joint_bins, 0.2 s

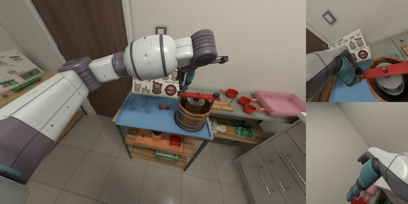R joints 15 36 70 137 56 -62 73, 458 -625 472, 94 29 -19, 34 -89 30, 119, tips 21 -14 152, 30 130 154, 6 130 155. L joints 112 21 -76 108 50 -109 93, 713 -63 267, 0 0 -100, -95 -31 0, 14, tips 22 -34 153, 24 -80 155, 9 -56 78. Torso joints 431. Base. Head 10 43. Camera 220 14 590, 72 13 -68, 17 -99 0

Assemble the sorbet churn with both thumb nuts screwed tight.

128 128 128 128 128 128 128 255 128 128 128 128 128 128 128 128 128 133 128 120 128 130 129 130 0 128 128 128 128 128 128 128 128 128 128 128 128 128 128 128
